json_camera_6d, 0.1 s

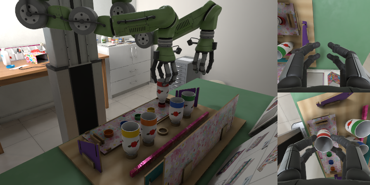R 106 -51 807, 1 92 40, 56 33 -76, 34, tips 19 -25 146, 18 25 146, -18 25 146, -18 -25 146. L 302 -105 880, 1 92 40, 70 -29 65, 19, tips 18 18 146, 18 -17 146, -18 -18 146, -18 17 146. Base. Camera 1257, -1 -92 -40
{"right": {"position": [0.106, -0.051, 0.807], "rotation": [0.829, -0.228, 0.511, 0.560, 0.329, -0.761], "gripper": 0.034, "thumb": [0.019, -0.025, 0.146], "index": [0.018, 0.025, 0.146], "middle": [-0.018, 0.025, 0.146], "ring": [-0.018, -0.025, 0.146]}, "left": {"position": [0.302, -0.105, 0.880], "rotation": [-0.716, -0.272, 0.643, 0.698, -0.290, 0.655], "gripper": 0.019, "thumb": [0.018, 0.018, 0.146], "index": [0.018, -0.017, 0.146], "middle": [-0.018, -0.018, 0.146], "ring": [-0.018, 0.017, 0.146]}, "base": [0.000, 0.000, 0.000]}

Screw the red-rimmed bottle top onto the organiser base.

{"right": {"position": [0.106, -0.043, 0.809], "rotation": [0.829, -0.235, 0.508, 0.560, 0.331, -0.760], "gripper": 0.019, "thumb": [0.019, -0.021, 0.145], "index": [0.018, 0.017, 0.144], "middle": [-0.018, 0.018, 0.144], "ring": [-0.018, -0.016, 0.144]}, "left": {"position": [0.302, -0.105, 0.880], "rotation": [-0.716, -0.273, 0.643, 0.698, -0.289, 0.655], "gripper": 0.019, "thumb": [0.018, 0.018, 0.146], "index": [0.018, -0.018, 0.146], "middle": [-0.018, -0.018, 0.146], "ring": [-0.018, 0.018, 0.146]}, "base": [0.000, 0.000, 0.000]}
